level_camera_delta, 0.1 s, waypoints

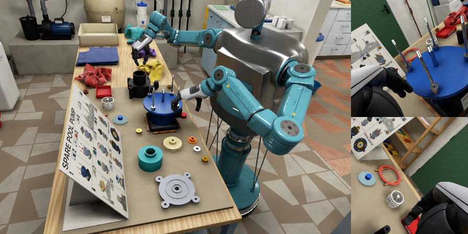R -137 521 1155, 0 100 0, -83 1 -55, 10, tips 15 29 124, 16 65 125, 6 43 74. L 89 565 836, -2 97 25, 100 2 3, 78, tips 15 -3 125, 24 -94 126, 6 -97 125. Base. Camera 735, 4 59 81, 100 -7 0

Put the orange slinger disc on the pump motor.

R500500500501500500499t500500500i500500500m500500500 L528544477483538502474t500486500i500513500m500516500 B500500500
